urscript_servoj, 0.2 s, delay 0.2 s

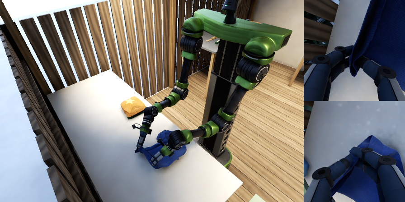R joints -11 10 95 34 -39 130, 681 -56 120, 54 15 -83, -59 -63 -50, 0, tips 0 -3 145, 12 3 146, -12 5 148. L joints -8 16 93 16 -96 13, 679 94 119, 77 -20 -61, -64 -24 -73, 0, tips 0 3 145, 12 -6 147, -12 -6 147. Torso joints 658. Base. Camera 1004 590 1134, -43 -62 -66, -79 61 -5
servoj([-0.1974, 0.1764, 1.6579, 0.5883, -0.6870, 2.2734]) # right
rq_move(255) # right
set_thumb([0.000, -0.003, 0.145]) # right
set_index([0.012, 0.003, 0.146]) # right
set_middle([-0.012, 0.005, 0.148]) # right
servoj([-0.1369, 0.2801, 1.6291, 0.2880, -1.6782, 0.2244]) # left
rq_move(255) # left
set_thumb([0.000, 0.003, 0.145]) # left
set_index([0.012, -0.006, 0.147]) # left
set_middle([-0.012, -0.006, 0.147]) # left
set_torso([0.658])
set_base([0.000, 0.000, 0.0000])

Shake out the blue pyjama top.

servoj([-0.1840, 0.3183, 1.3860, 0.6281, -0.6415, 2.2295]) # right
set_thumb([0.000, 0.021, 0.130]) # right
set_index([0.012, -0.015, 0.137]) # right
set_middle([-0.012, -0.016, 0.136]) # right
servoj([-0.1346, 0.4492, 1.3034, 0.2529, -1.6385, 0.1770]) # left
set_thumb([0.000, -0.022, 0.130]) # left
set_index([0.012, 0.015, 0.136]) # left
set_middle([-0.012, 0.015, 0.136]) # left
